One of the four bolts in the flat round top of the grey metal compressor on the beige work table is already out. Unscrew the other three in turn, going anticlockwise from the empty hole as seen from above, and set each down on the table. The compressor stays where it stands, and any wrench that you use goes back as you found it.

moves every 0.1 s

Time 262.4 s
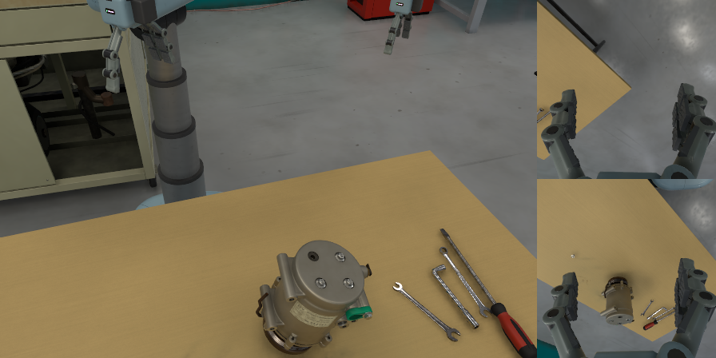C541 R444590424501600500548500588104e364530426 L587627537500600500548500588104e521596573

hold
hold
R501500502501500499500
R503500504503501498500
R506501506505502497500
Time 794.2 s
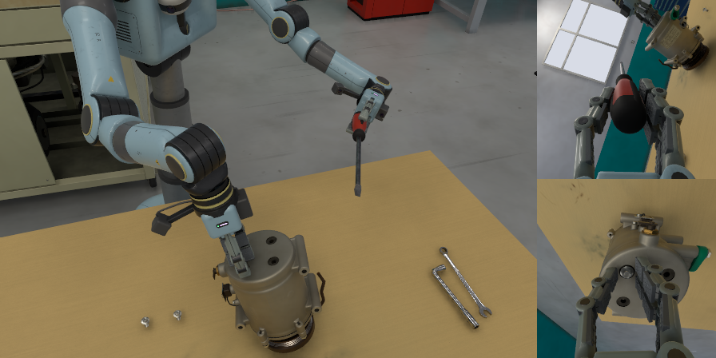C541 R489648367527596490492513599023e424619430 L553642463463486408473596496030e515622561

R499499501517561494500
R499499501517561494500
R499499501517561494500
R499499501516561494500
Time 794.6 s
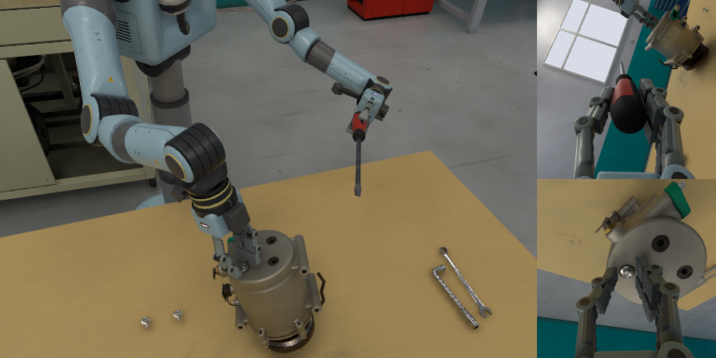C541 R488647367527596490560491579023e423619430 L553642463463486408473596496030e515622561

R499500501516561494500
R499500501517561494500
R500499501517561494500
R500499501517560494500
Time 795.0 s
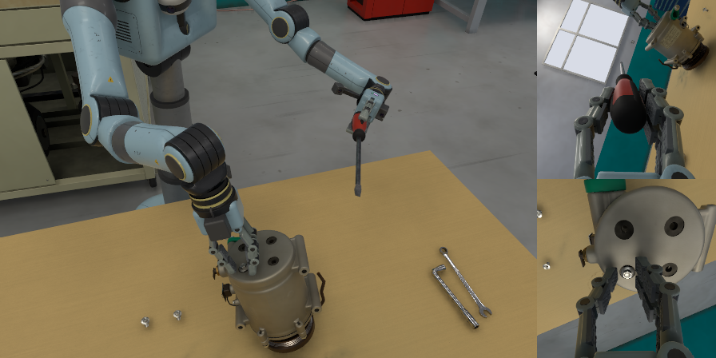C541 R488648367527596490596472494023e423619430 L553642463463486408473596496030e515622561

R500499501516560494500
R499499501516561494500
R500499501517561494500
R500499501517561494500
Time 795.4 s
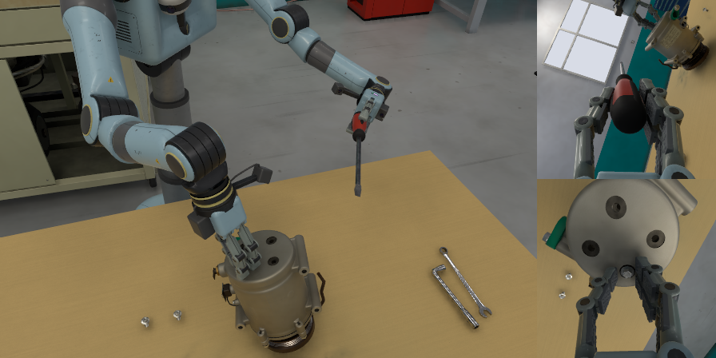C541 R488648367527596490555476420023e423619430 L553642463463486408473596496030e515622561

R500499500515557494500
R500499500510538496500
hold
R500499501501503500500
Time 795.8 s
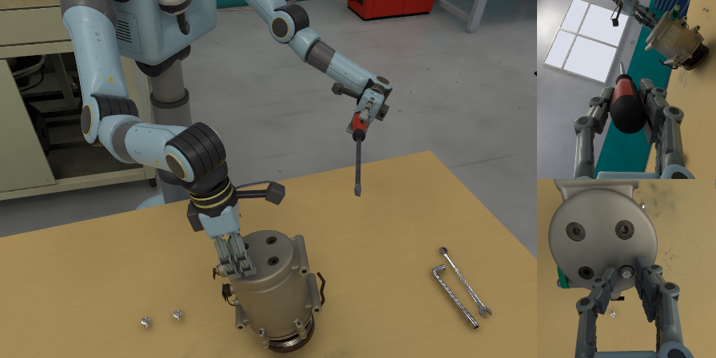C541 R489647367527596490504489401023e423619430 L553642463463486408473596496030e515622561

R500500501500500500500
hold
R499499500500500500483
hold
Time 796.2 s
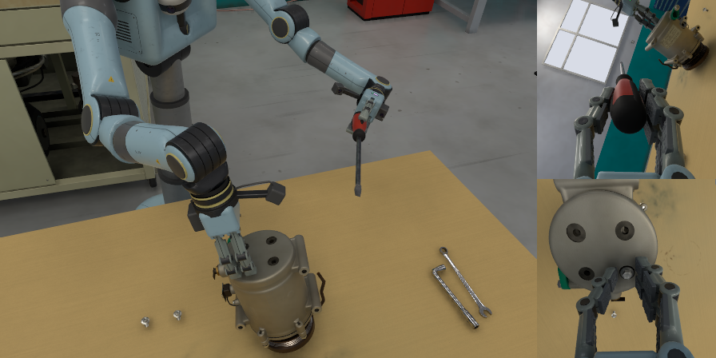C541 R489648367527596490504489401021e424619430 L553642463463486408473596496030e515622561

hold
hold
hold
hold
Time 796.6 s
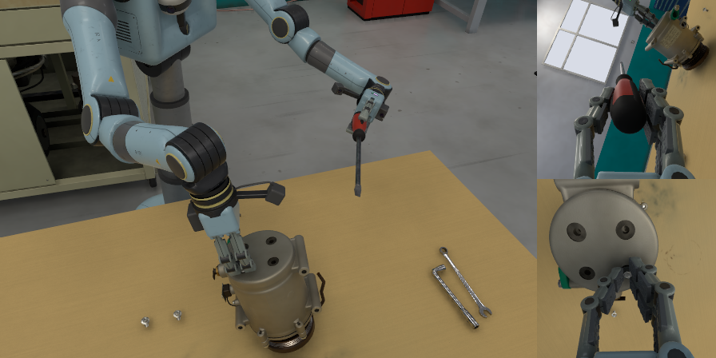C541 R488648367527596490504489401007e424619430 L553642463463486408473596496030e515622561

R500499501496487501500
R500499501490465503500
R500499501485447505500
R500499500484440506500
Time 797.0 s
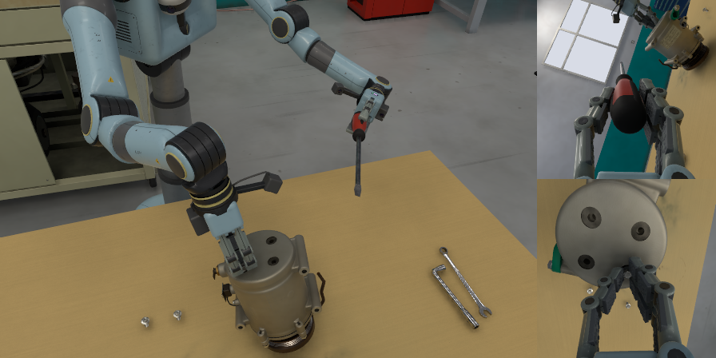C541 R488648367527596490533481408007e423619430 L553642463463486408473596496030e515622561

R500499500484439506500
R500499500484439506500
R500499500483439505500
R500499500483439505500
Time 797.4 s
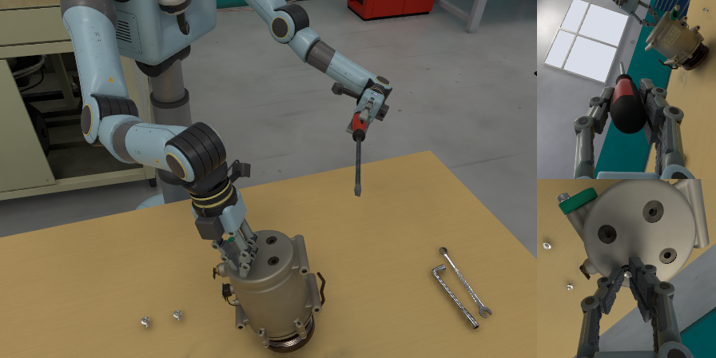C541 R488648367527596490594472479007e423619430 L553642463463486408473596496030e515622561

R500499500483439506500
R500499500484439506500
R500499500484439506500
R500499500483439506500
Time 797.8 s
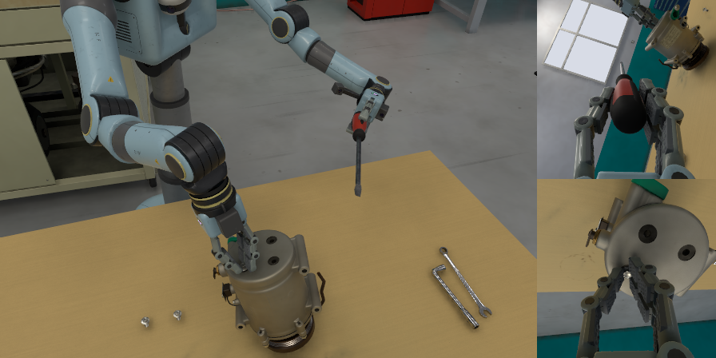C541 R488647367527596490583482552007e423619430 L553642463463486408473596496030e515622561

R500499500483439506500
R501499501483439506500
R501499501484439506500
R500499501483439506500
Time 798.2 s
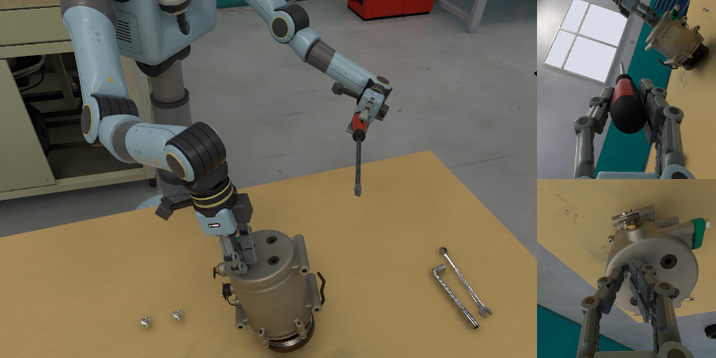C541 R489647367527596490517506598007e424619430 L553642463463486408473596496030e515622561

R500500500483439506500
R500500500483439506500
R500500501484439506500
R500499501484439506500
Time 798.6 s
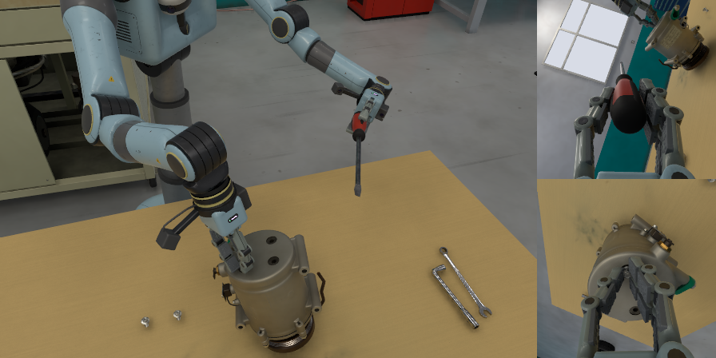C541 R489647367527596490438525574007e424619430 L553642463463486408473596496030e515622561

R500500501483439506500
R499500501483439506500
R499500501483439506500
R499500501484439506500
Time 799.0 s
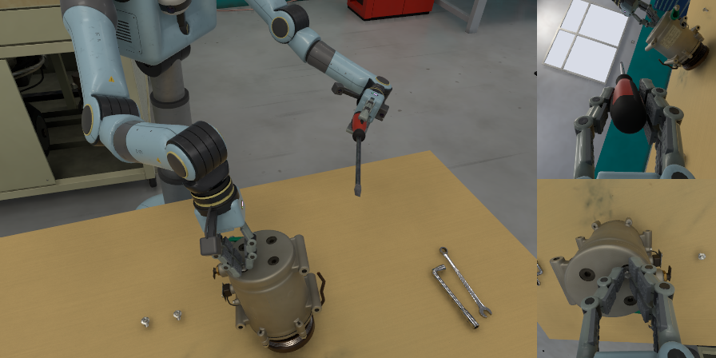C541 R489647367527596490404525487007e424619430 L553642463463486408473596496030e515622561

R499500501487452505516
R500500501493474502500
hold
R500500500500499500500
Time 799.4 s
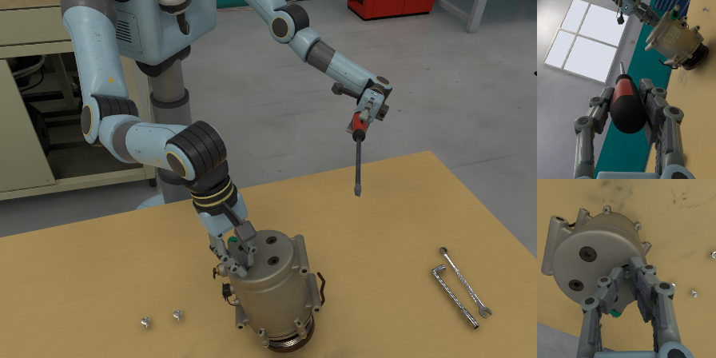C541 R489647367527596490419517444007e423619430 L553642463463486408473596496030e515622561

hold
hold
hold
R499498501
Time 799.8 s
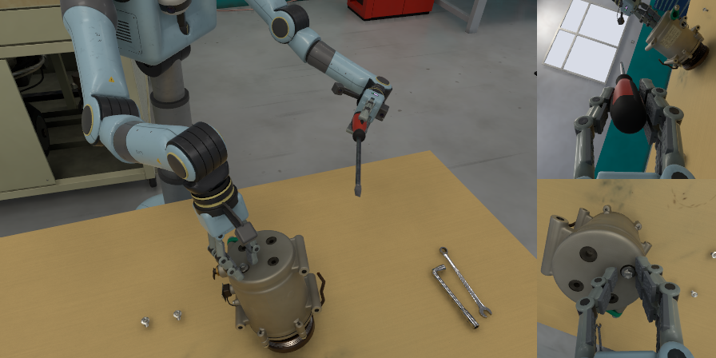C541 R489648367527596490419517444023e424619430 L553642463463486408473596496030e515622561

R499498501503513499500
R499499500510535496500
R500500500515553494500
R500499499516560494500
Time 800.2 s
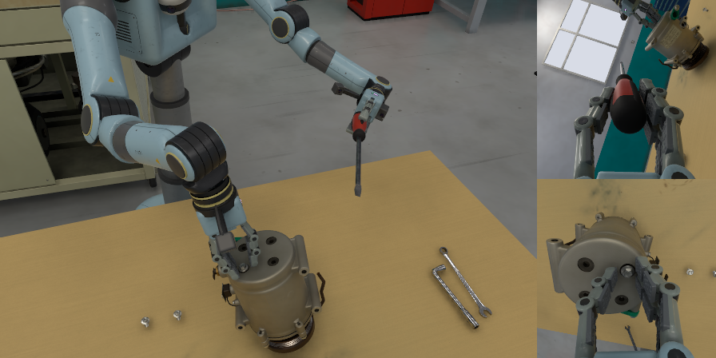C541 R489647367527596490405525482023e423619430 L553642463463486408473596496030e515622561

R500499500516561494500
R499499500517561494500
R499500500517561494500
R499499500517561494500
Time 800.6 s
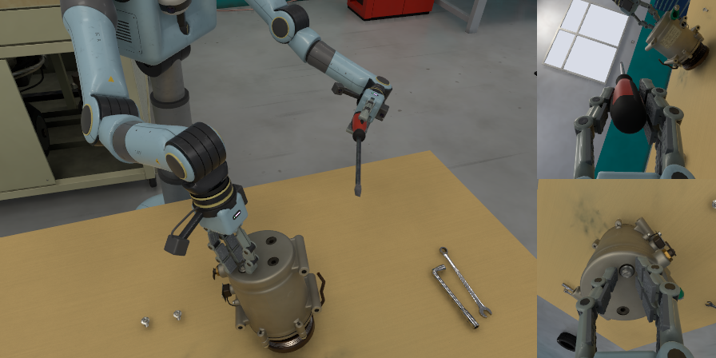C541 R489647367527596490428527564023e424619430 L553642463463486408473596496030e515622561

R499499501516561494500
R499499500516561494500
R499499500517560494500
R499499500517560494500
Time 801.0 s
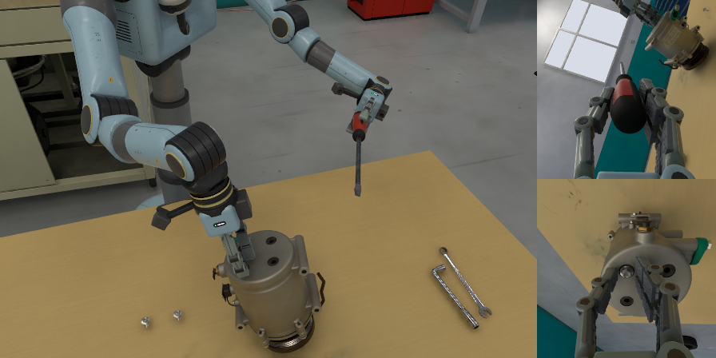C541 R489647367527596490502510599023e423619430 L553642463463486408473596496030e515622561

R499500501517561494500
R499500501517561494500
R499500501517561494500
R499499501516561494500
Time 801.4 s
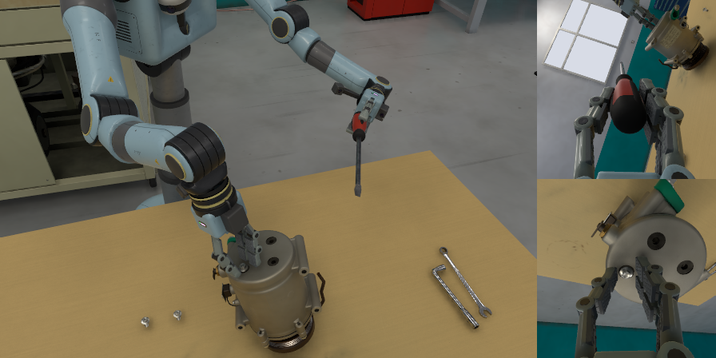C541 R488647367527596490575485564023e423619430 L553642463463486408473596496030e515622561

R500499501516561494500
R500499501516561494500
R500499501517561494500
R499499501517561494500
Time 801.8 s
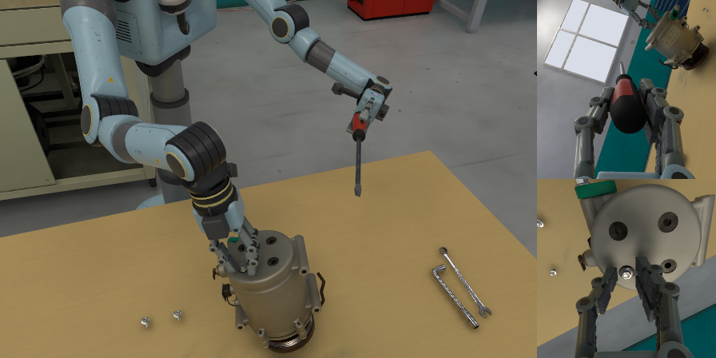C541 R488647367527596490595472483023e423619430 L553642463463486408473596496030e515622561

R500499501517561493500
R500499501516561494500
R500499501516561494500
R500499501516561494500
